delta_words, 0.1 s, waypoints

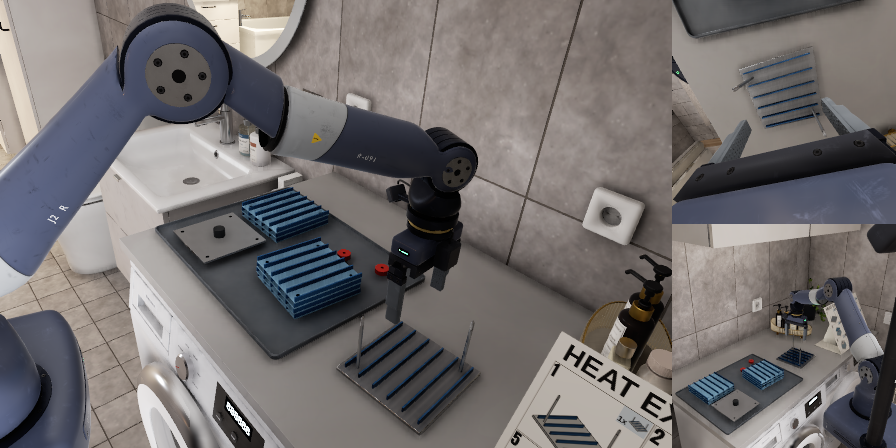R 148 468 582, -1 100 0, 69 1 72, 104. Base. Camera 618, 3 51 86, 100 -5 0

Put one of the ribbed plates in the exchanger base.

R left 5 down 8 away 13 cw 1 close 33 B500500500
